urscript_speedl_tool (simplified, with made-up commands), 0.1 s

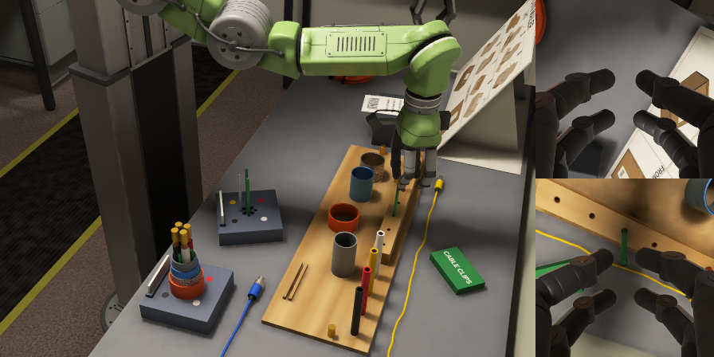R 257 697 914, 0 100 0, -9 0 100, 16, tips 18 -16 147, 18 16 147, -18 15 147, -18 -15 147. L 410 668 1502, 0 100 -1, 100 0 3, 15, tips 18 16 147, 18 -15 147, -18 -15 147, -18 15 147. Base. Camera 1626, 0 61 79, 100 0 0

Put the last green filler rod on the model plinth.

right: speedl(in_tool([0.000, 0.000, 0.000, 0.00, 0.00, 0.00]), a=5)
right: rq_move(240)
right: set_thumb([0.000, 0.018, -0.001])
right: set_index([0.000, -0.010, 0.000])
right: set_middle([0.000, -0.010, 0.000])
right: set_ring([0.000, 0.010, 0.000])
left: speedl(in_tool([0.000, 0.000, 0.000, 0.00, 0.00, 0.00]), a=5)
left: rq_move(224)
left: set_thumb([0.000, 0.000, 0.000])
left: set_index([0.000, 0.000, 0.000])
left: set_middle([0.000, 0.000, 0.000])
left: set_ring([0.000, 0.000, 0.000])
set_base([0.000, 0.000, 0.00])
